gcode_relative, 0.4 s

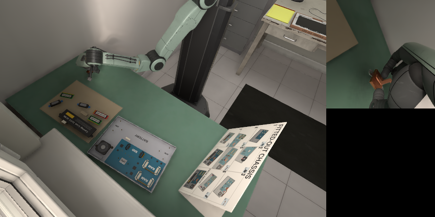R 483 -441 34, -45 -11 -89, 17 -99 3, 15, tips 22 33 129, 23 79 131, 8 54 75, -14 52 68. Base. Camera 991 291 836, -52 -24 -82, -51 86 7

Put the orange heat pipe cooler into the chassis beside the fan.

G91 G1 X19.2 Y26.9 Z22.8 A0.1 B-0.2 C6.0 S0.0
